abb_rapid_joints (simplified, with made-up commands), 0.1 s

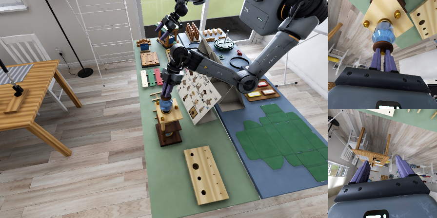R joints 48 54 -46 117 -72 -52 103, 567 -271 467, 71 -3 -71, -25 92 -29, 74. L joints 32 14 -19 92 12 -102 37, 628 270 418, 35 25 -90, -57 83 0, 14. Torso joints 786. Base. Camera 718 808 974, -9 -62 -78, -98 18 -3
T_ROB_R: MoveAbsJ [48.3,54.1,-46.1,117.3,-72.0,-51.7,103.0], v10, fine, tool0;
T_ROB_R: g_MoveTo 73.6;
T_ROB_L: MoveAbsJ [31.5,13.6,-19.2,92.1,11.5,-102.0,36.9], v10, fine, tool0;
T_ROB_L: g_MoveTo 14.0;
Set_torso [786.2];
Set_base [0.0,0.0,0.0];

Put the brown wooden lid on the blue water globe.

T_ROB_L: MoveAbsJ [31.2,13.5,-19.3,91.8,11.6,-101.3,37.0], v30, fine, tool0;
T_ROB_L: g_MoveTo 0.0;
